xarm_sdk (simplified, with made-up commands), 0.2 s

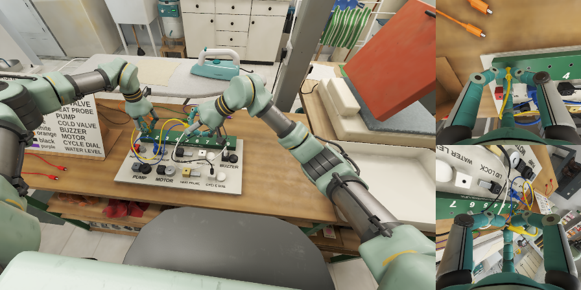R 499 151 974, 0 71 -71, 0 71 71, 13, tips 0 -14 132, 12 6 132, -13 7 132. L 578 357 886, 2 -1 -100, 42 -91 1, 7, tips 0 12 146, 8 -7 145, -9 -7 145. Base. Camera 100 10 1408, 62 7 -78, 12 -99 0
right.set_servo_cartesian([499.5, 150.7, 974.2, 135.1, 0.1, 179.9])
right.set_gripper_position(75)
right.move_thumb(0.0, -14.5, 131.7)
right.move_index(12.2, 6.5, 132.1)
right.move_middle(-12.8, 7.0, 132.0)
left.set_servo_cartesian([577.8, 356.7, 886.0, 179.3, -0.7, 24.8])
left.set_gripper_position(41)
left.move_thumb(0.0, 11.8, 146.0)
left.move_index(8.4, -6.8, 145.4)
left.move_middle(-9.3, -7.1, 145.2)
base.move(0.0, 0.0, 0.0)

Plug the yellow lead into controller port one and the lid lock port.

right.set_servo_cartesian([500.4, 151.0, 973.9, 135.1, 0.0, 179.9])
right.set_gripper_position(0)
right.move_thumb(0.0, -11.4, 130.3)
right.move_index(4.5, 4.2, 128.0)
right.move_middle(-6.0, 3.2, 128.2)
left.set_servo_cartesian([577.0, 357.4, 880.2, 179.6, -0.4, 24.7])
left.set_gripper_position(0)
left.move_thumb(0.0, 8.8, 143.0)
left.move_index(4.4, -2.8, 141.5)
left.move_middle(-5.3, -3.1, 141.2)
